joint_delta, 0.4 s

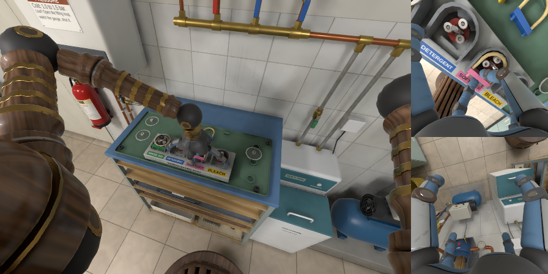R joints 1 96 83 95 -96 -96 -130, 516 -705 259, 0 0 -100, 84 54 0, 195, tips 0 -110 179, 109 0 179, 0 109 179, -109 0 179. L joints 52 104 -113 134 -106 63 86, 523 201 66, 14 0 -99, 99 0 14, 8, tips 0 14 179, 138 0 162, 0 -14 177, -139 0 162. Torso joints 346. Base. Camera 111 24 708, 63 21 -75, 32 -95 0

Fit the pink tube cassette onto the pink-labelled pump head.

R500500500501500500499500m500500500 L499511516504521506498506t500504499i496501503m500497500r503500502 B500500500
